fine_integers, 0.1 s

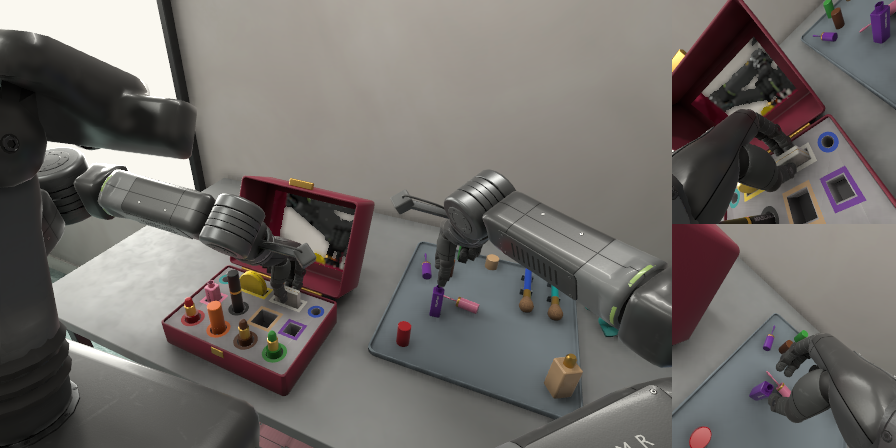R 589 -241 106, -1 5 -100, 100 8 -1, 31, tips 15 24 124, 23 70 125, 7 70 125, -10 40 66, -22 39 60. L 485 15 68, 0 4 -100, -100 10 0, 8, tips 15 -34 124, 24 -57 126, 6 -58 126, -10 -42 56, -22 -41 51. Base. Camera -7 -254 559, 80 29 -53, 34 -94 0
58910,-24085,10582,-21031,-22720,-498,3095,1535,2388,12431,2338,6981,12531,653,6984,12541,-1032,3984,6614,-2154,3939,5989,48522,1536,6822,-20942,23088,415,834,1483,-3400,12426,2423,-5708,12563,574,-5760,12552,-996,-4230,5602,-2169,-4150,5095,0,0,0

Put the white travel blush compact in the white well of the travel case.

58826,-23894,10036,-21630,-22766,-92,3107,1543,2406,12433,2336,7027,12529,679,7031,12539,-1061,3989,6617,-2133,3940,6012,48507,1521,6823,-20936,23090,417,0,1614,-4701,12038,2266,-4963,12300,544,-5107,12274,-1043,-4178,5620,-2128,-4151,5088,-3,-5,1
